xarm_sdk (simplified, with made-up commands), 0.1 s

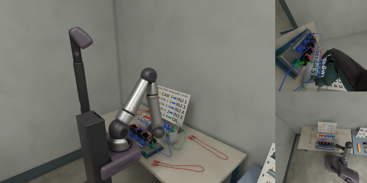R 398 75 187, 62 23 -75, -5 97 25, 45, tips 13 6 121, 15 88 122, 6 44 74, -10 40 66, -22 39 60. Base. Camera -348 -735 903, 57 76 -32, 79 -61 -4
arm.set_servo_cartesian([398.0, 75.2, 187.3, 161.5, 37.5, 171.3])
arm.set_gripper_position(402)
arm.move_thumb(13.5, 5.7, 121.4)
arm.move_index(14.9, 88.3, 122.3)
arm.move_middle(5.7, 43.9, 74.2)
arm.move_ring(-10.0, 40.1, 65.7)
arm.move_little(-21.6, 38.7, 59.8)
base.move(0.0, 0.0, 0.0)

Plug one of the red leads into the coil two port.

arm.set_servo_cartesian([402.2, 53.7, 176.4, 160.9, 28.5, 165.9])
arm.set_gripper_position(405)
arm.move_thumb(14.2, 5.2, 121.3)
arm.move_index(15.2, 88.5, 122.7)
arm.move_middle(5.7, 43.7, 73.7)
arm.move_ring(-10.1, 40.2, 65.6)
arm.move_little(-21.4, 38.7, 59.9)
base.move(0.2, 0.0, 0.0)
